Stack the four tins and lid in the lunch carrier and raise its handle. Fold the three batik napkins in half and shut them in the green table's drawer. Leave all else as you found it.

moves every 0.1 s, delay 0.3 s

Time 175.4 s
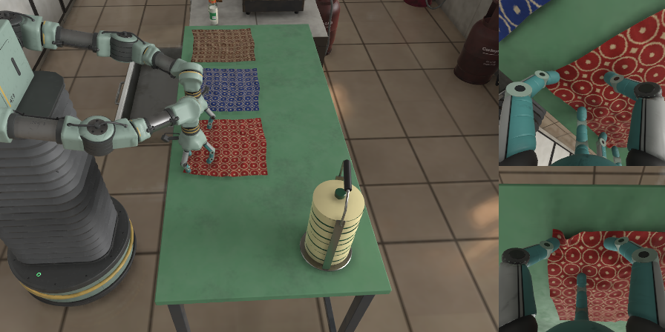C547 R456755492501600501544499590075t500455647i540523646m460523647e397689453 L452755537499600500600501506074t500543647i541478647m461477646e389688568

Rt500505500i499500500 Lt500499500m501500500
Rt500502500m504498500 Lt500497499i494503499m506503499
Rt500501500m504497500 Lt500493498i488506498m510506498
Ri499500500 Lt500493498i487507498m511507498
Rt500504499i496498500 Lt500494499i487507499m510506499
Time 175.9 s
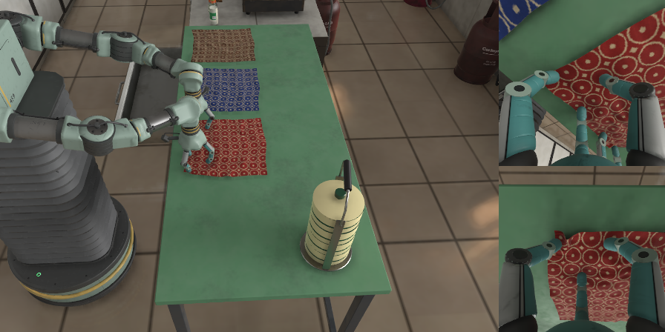C547 R456755492501600500544500590073t500457647i540523646m462522647e397689453 L452755537499600500600501506069t500537646i541477646m462478646e389688568

R499499499t500508498i491496499m509495498 L499499500500500500500t500505501i501499501m499500501
Rt500510498i489494499m511494498 Lt500500501i497502501m500500501
Rt500508499i488494499m511494498 Lt500495500i492505500m504503500
Rt500507499i490494498m508496498 Lt500491498i490506498m508505498
Rt500506499i491495498m507497499 Lt500493499i489507498
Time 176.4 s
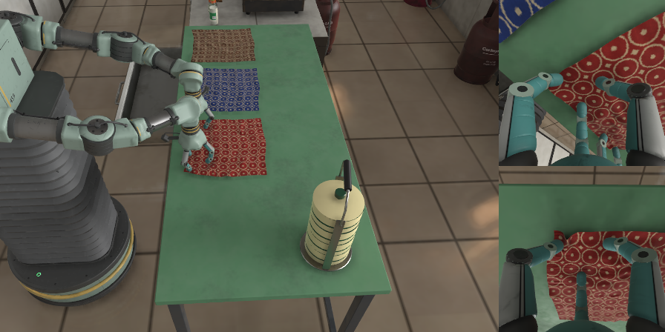C547 R456755492500600500544499590060t500463645i536520646m468518646e397689453 L452756538499600500600501506057t500534646i536479646m470483645e389688567

Rt500506500i494496499m505497500 Lt500506502i499501501m496498502
Rt500503501i498499501m501499501 Lt500512502i505497502m490494502
Rm500500501 Lt500513502i508496502
Rt500501501 Lt500510501i507496502m493496501
R498499500 Lt500506500i506496501m495497501
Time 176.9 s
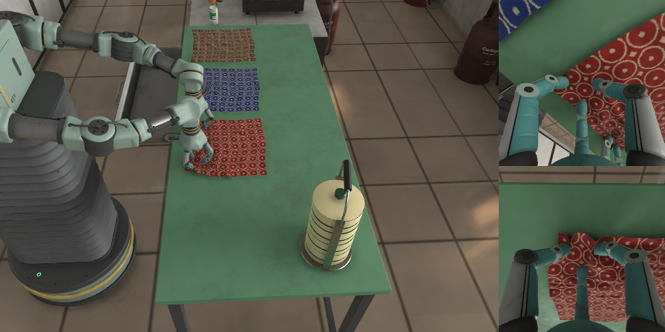C547 R456755492500600500544500590040t500472645i525514645m477513645e397689452 L453755538499600500600501506047t500531646i528484646m473485646e389688568

Rm500500501 Lt500505500i506496501m496497501
Lt500501500
Rm499500501 Lt500497500m496498501
Ri501500501 Li504498501
hold
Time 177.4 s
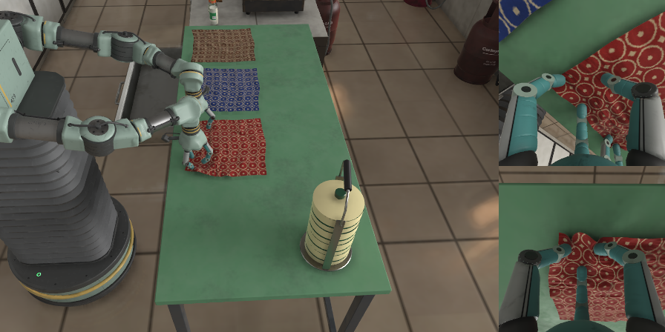C547 R456755492500600500544500590040t500473646i525515645m476514646e397688452 L453755538499600500600501506063t500541646i533480646m467481646e389688568

R498500500 L497501500
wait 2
R498501500 Li502499501
Lm497498501
hold
Li502499501
hold
Rm499501500
hold
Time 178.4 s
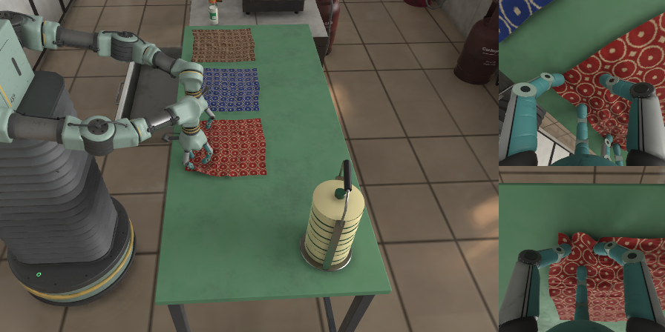C547 R456755492500600500544500590041t500473646i526515646m475514646e397688453 L453755538499600500600501506061t500539646i534481647m467481647e389688568

Li501499500m498498501
hold
Lt500499500i499500500m500499501
R498500499t500504499i496498499m505498499 Lt500490500i491505500m508504500
Rt500507498i492496497m509495497 Lt500498499i496502499m503501499
Rt500507498i491495497m509495497 L498502500t500499500i498501500m502500500
R498500499i493496498 Lt500496501i495503500m505502500
R499500499t500501500i496497499m501499500 Lt500496500i496502500m504502500
R498500500t500500501i501500501m498501501 L498501500t500495500m504502500
Rt500499501i503501502m497502502 Lt500496500i499500500m505503500
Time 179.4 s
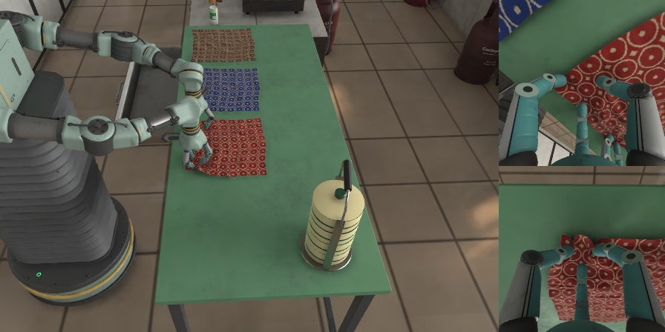C547 R456756492500600500544500590025t500479644i519511644m484510643e397689453 L452755538499600500600501506054t500534647i531482647m469482647e389688568

R498501500t500498502m497502502 L499501501
Lt500498500m505503500
Ri503501501m498501501 L499501501t500498499i495502499m505502499
R498501500 Lt500499500i498501500m502501500
Ri503501501 Li495503499m501501499
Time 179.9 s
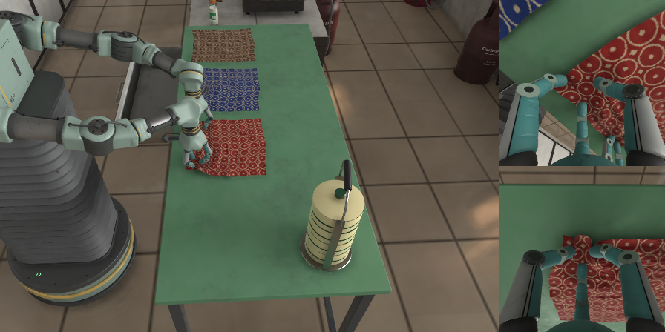C547 R456755492501600500544500590027t500480645i519511645m481511645e397689453 L452755537499600500600501506048t500527647i530483647m470483647e389688568

R498500499 Lt500501500i495503500
Lt500497499i495503498m506504498
Lt500493498i492504497m511506497
R498501500i502501501 Lt500492498i491506497m512507497
L498500500
Lt500496499
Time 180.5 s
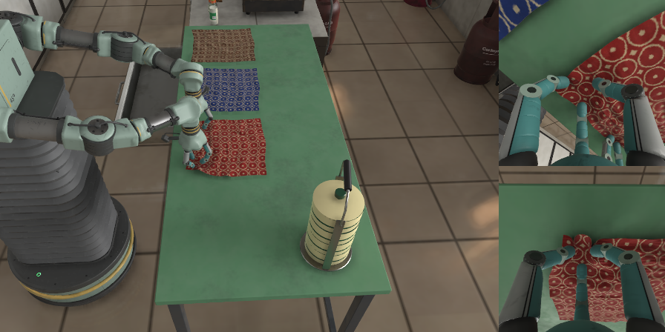C547 R456755492501600500544500590029t500479645i520512645m480511646e397689453 L453755538499600500600501506038t500524646i523486645m475486646e389688568

L498500500t500498500i500500501m501500500
R498500499 Lt500506502i505497503m495497503
Lt500510503i506496503m494497503
R498499499 L498499500t500512502m495497502
Lt500511502i506496502m495497502
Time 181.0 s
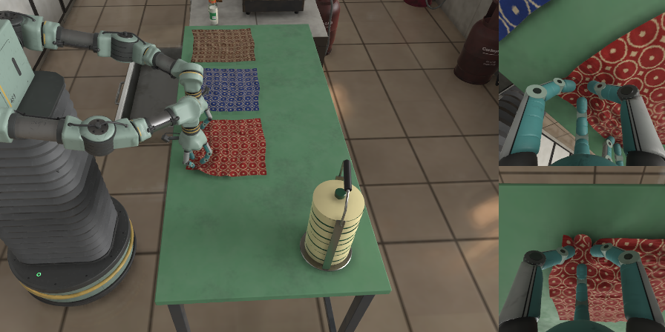C547 R456755492501600500544500590029t500479645i520512645m480511646e397689453 L453756538499600500600501506024t500519645i518490645m482489644e389688568

Lt500510502
R498499500 Li506497502m496498502
Li505497502
Rt500499500i500500501m501500500 Li505497501m496498501
Rt500503499i496498499m505497498 Lt500503501i505497501m495498501
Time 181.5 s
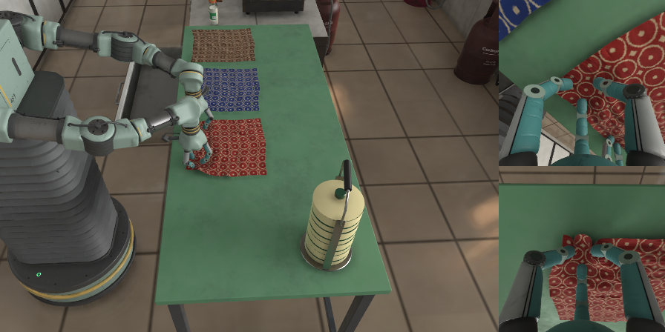C547 R456755492501600500544500590030t500479646i521512645m480512646e397689453 L453755538499600500600501506038t500530647i523487646m478487646e389688568

Rt500506498i492495497m509495497 Lt500502501
R498500499 Lt500501501m496498501
Rt500505499
Rt500503499i497498499m503498499 Lt500500501
R499500500t500503499i497498499m503498499 Li502499501
Lt500500501
Rt500502500i498499500 Li501500501
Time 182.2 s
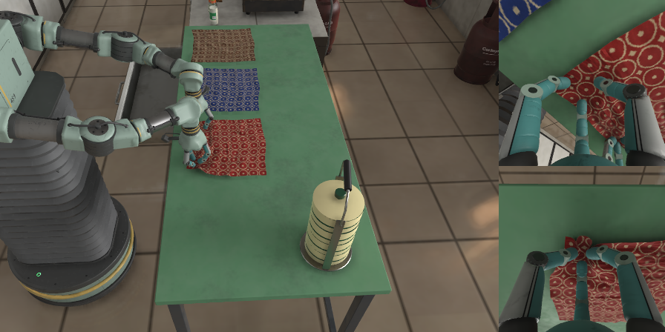C547 R456756492500600500544500590014t500485644i513508643m488507643e397689452 L453755538500600500600500506041t500529647i525485647m476486647e389688568

R498500500t500502500m501499500 Lt500499500i500500501
Rt500502500 Li500501501m499500501
Rt500503500i499499500m501499500
Ri498499500m502499500 Lt500498499i499501500m500500501
hold
Rt500503499i498499500m502499500 Li499501500
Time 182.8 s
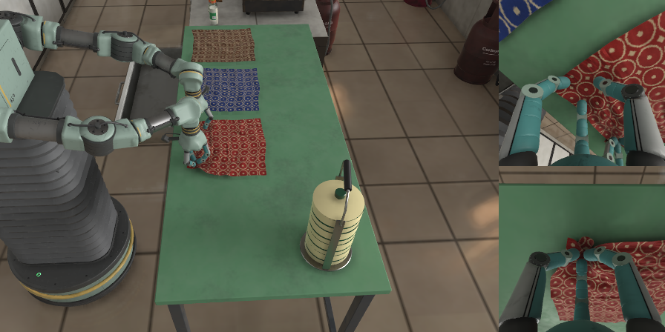C547 R456756491501600500544500590008t500487644i510506643m491505642e397689453 L453755538500600500600500506042t500529648i525485647m475486647e389688568

Rt500504499 Lm501499500
Ri498499500m502499500 Li498501500
hold
Rt500503499i498499499
Rt500504499m502499499 Li497501499m502499499
Ri498499499
hold
Rm502499499 Li497501499
R498499500500500500500 Li497501499m501500500
R498498500 Li496501499m500501500
R498497501i498498499
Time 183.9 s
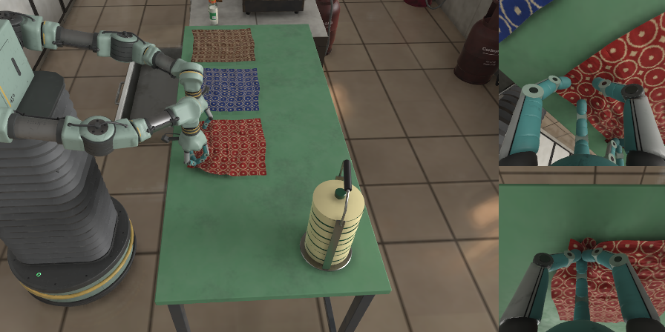C547 R456756491500600500544500590001t500491644i507505643m494503643e397689453 L452755538499600500600501506039t500527647i524486647m477486646e389688568

R498494501t500503499 Li499501500
R498491501t500503499 Li501500500
R498489500i497499499m503499499 Li502500501m500502501
R499488499t500503499
R498489499m503498499
R499490500t500499503i503501504m497501504 Lt500501500
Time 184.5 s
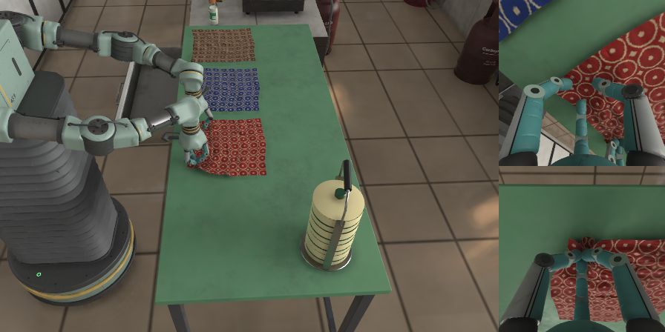C547 R456754492500600500544500590000t500492644i508504643m494503643e397688452 L453755538499600500600501506037t500527646i522487646m477485646e389688568

R498493500t500500502i502501503m498501503 Li502499500m499502500
Rt500502502i500500503m500500503 Lm498502500
Rt500505500i497498501m503498501
Ri496498500m504498500 Li502499501m498503501
Ri495497499m504497499 L498499500500500500500t500501501i502499501
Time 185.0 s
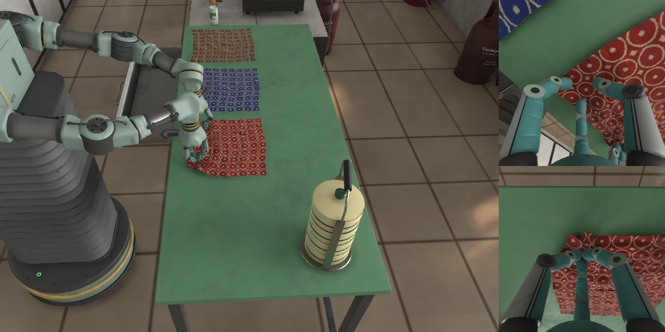C547 R456751492500600500544500590004t500491646i510505646m492505646e397686452 L452755537499600500600501506037t500527646i523487646m478486647e389688568

Rt500505498i495497497m506496497
Rt500509496i491494495m510494494
Rt500510495i489493493m512492493 Lm498502500
Rt500510495 Li501499501m497502500
R498499499t500505497i495497497m506496496
R498499497 L498499500
R499499495m505496496 Li501499500m499500500
R499499494m505496497 Lm499499500
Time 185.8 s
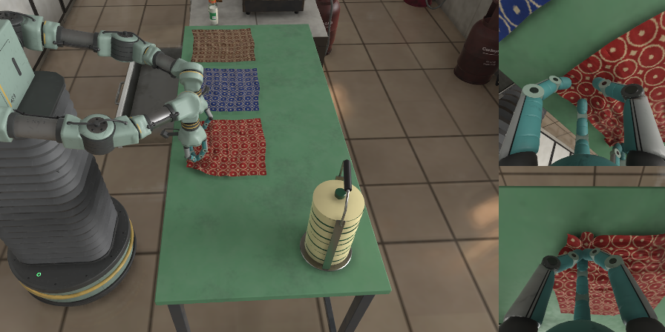C547 R456751492500600500544500590000t500494647i507504647m494504648e397686451 L452755537499600500600501506038t500527647i524486647m476488647e389688568

R499499493t500505498 Lm500499500
R499499492t500504498i495497497 Lm500498500
R499500492m505497497
R499501493 Lt500500499
R499502494 Lm501499500
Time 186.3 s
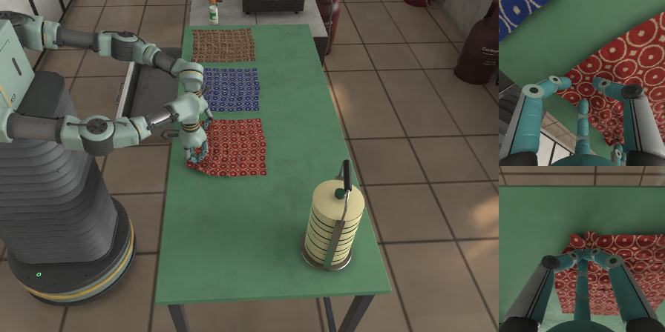C547 R456751490500600500544500590000t500494647i507504647m494505647e397686450 L452755537499600500600501506039t500527647i524486647m475488647e389688568

R499503495 Li500499500
R499505496
R499506497 Li500500501m501499500
R498506498 Lt500500501
R498506499t500506496i493496495m508495495
